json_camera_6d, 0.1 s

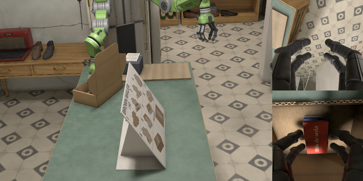R -193 -21 1927, 6 87 49, 51 -45 73, 61, tips 18 -39 146, 18 38 146, -18 38 146, -18 -38 147. L 420 -303 2130, 15 94 31, 90 -26 34, 30, tips 18 23 146, 18 -23 146, -18 -22 146, -18 23 146. Base. Camera 949, -6 -87 -49
{"right": {"position": [-0.193, -0.021, 1.927], "rotation": [-0.856, -0.205, 0.474, 0.513, -0.448, 0.733], "gripper": 0.061, "thumb": [0.018, -0.039, 0.146], "index": [0.018, 0.038, 0.146], "middle": [-0.018, 0.038, 0.146], "ring": [-0.018, -0.038, 0.147]}, "left": {"position": [0.420, -0.303, 2.130], "rotation": [-0.402, -0.226, 0.887, 0.903, -0.260, 0.342], "gripper": 0.030, "thumb": [0.018, 0.023, 0.146], "index": [0.018, -0.023, 0.146], "middle": [-0.018, -0.022, 0.146], "ring": [-0.018, 0.023, 0.146]}, "base": [0.000, 0.000, 0.000]}

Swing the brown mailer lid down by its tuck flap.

{"right": {"position": [-0.194, -0.028, 1.924], "rotation": [-0.856, -0.205, 0.474, 0.513, -0.448, 0.733], "gripper": 0.062, "thumb": [0.018, -0.039, 0.146], "index": [0.018, 0.038, 0.146], "middle": [-0.018, 0.038, 0.146], "ring": [-0.018, -0.039, 0.147]}, "left": {"position": [0.420, -0.304, 2.130], "rotation": [-0.402, -0.226, 0.887, 0.903, -0.260, 0.343], "gripper": 0.031, "thumb": [0.018, 0.023, 0.146], "index": [0.018, -0.023, 0.146], "middle": [-0.018, -0.023, 0.146], "ring": [-0.018, 0.023, 0.147]}, "base": [0.000, 0.000, 0.000]}
